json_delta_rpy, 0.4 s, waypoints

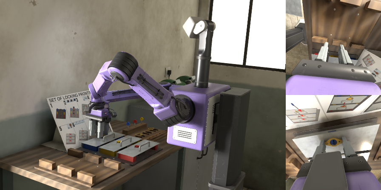R 615 -45 53, 0 1 -100, -3 -100 -1, 56. L 450 240 158, 0 0 -100, 100 -5 0, 36. Base. Camera -502 1572 667, 47 -86 -19, -87 -48 6

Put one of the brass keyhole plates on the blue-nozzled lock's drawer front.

{"right": {"position": {"x": 0.1, "y": 0.1, "z": -7.1}, "grip": 0.50}}
